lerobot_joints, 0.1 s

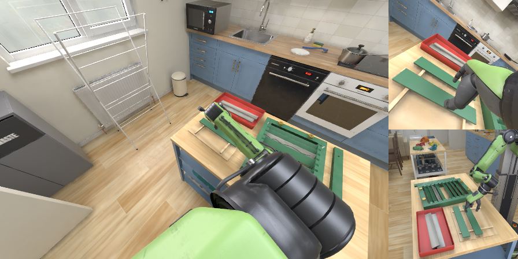R joints 5 39 108 -105 79, 431 -454 90, 1 -5 -100, 18 -98 5, 35, tips 15 12 124, 15 81 125, 7 44 74, -10 40 66. Torso joints 777. Base. Head -35 52. Camera 112 -43 675, 51 -35 -79, -57 -82 0
{"j1.pos": 4.9, "j2.pos": 39.0, "j3.pos": 108.2, "j4.pos": -105.4, "j5.pos": 78.8, "grip.pos": 37, "thumb_x.pos": 15.4, "thumb_y.pos": 12.2, "thumb_z.pos": 124.4, "index_x.pos": 15.1, "index_y.pos": 80.9, "index_z.pos": 125.1, "middle_x.pos": 6.5, "middle_y.pos": 43.7, "middle_z.pos": 74.4, "ring_x.pos": -9.8, "ring_y.pos": 40.0, "ring_z.pos": 65.6, "t1.pos": 776.8, "forward.pos": 0.0, "left.pos": 0.0, "turn_left.pos": 0.0, "pan.pos": -34.9, "tilt.pos": 51.9}

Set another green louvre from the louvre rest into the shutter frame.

{"j1.pos": 4.9, "j2.pos": 39.0, "j3.pos": 108.2, "j4.pos": -105.4, "j5.pos": 78.7, "grip.pos": 37, "thumb_x.pos": 15.4, "thumb_y.pos": 12.1, "thumb_z.pos": 124.4, "index_x.pos": 15.2, "index_y.pos": 81.0, "index_z.pos": 125.1, "middle_x.pos": 6.5, "middle_y.pos": 43.8, "middle_z.pos": 73.7, "ring_x.pos": -9.9, "ring_y.pos": 40.2, "ring_z.pos": 65.0, "t1.pos": 776.8, "forward.pos": 0.0, "left.pos": 0.0, "turn_left.pos": 0.1, "pan.pos": -34.8, "tilt.pos": 51.9}
